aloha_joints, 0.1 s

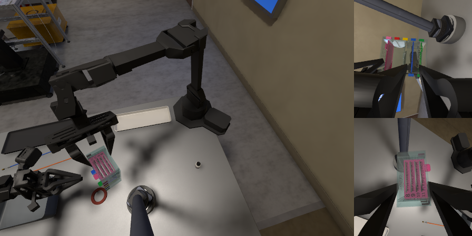R joints 71 7 80 25 82 79, 122 -33 256, -33 32 -89, 21 94 26, 50. L joints 51 7 115 82 71 -27, 158 47 203, -60 -75 -28, 16 24 -96, 20. Camera -121 -56 653, 30 -43 -85, -82 -57 0
[0.887, 0.117, 2.011, 1.429, 1.242, -0.480, 0.30, 1.233, 0.115, 1.399, 0.442, 1.427, 1.378, 0.75]

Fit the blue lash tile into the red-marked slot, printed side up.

[0.925, 0.150, 1.983, 1.444, 1.212, -0.485, 0.30, 1.233, 0.115, 1.399, 0.442, 1.427, 1.378, 0.68]
